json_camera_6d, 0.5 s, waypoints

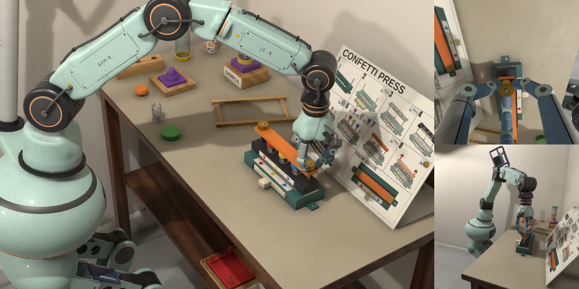R 222 43 1617, 0 81 59, -100 -4 4, 21, tips 0 -18 146, 16 10 146, -16 10 147. Camera 1895, 0 -81 -59
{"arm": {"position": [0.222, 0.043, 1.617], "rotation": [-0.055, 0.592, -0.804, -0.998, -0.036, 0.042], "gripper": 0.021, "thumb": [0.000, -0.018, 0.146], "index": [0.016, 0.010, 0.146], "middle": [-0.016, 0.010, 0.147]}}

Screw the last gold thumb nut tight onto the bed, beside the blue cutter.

{"arm": {"position": [0.222, 0.042, 1.618], "rotation": [0.366, 0.551, -0.750, -0.931, 0.213, -0.297], "gripper": 0.027, "thumb": [0.000, -0.022, 0.146], "index": [0.020, 0.011, 0.147], "middle": [-0.019, 0.012, 0.147]}}
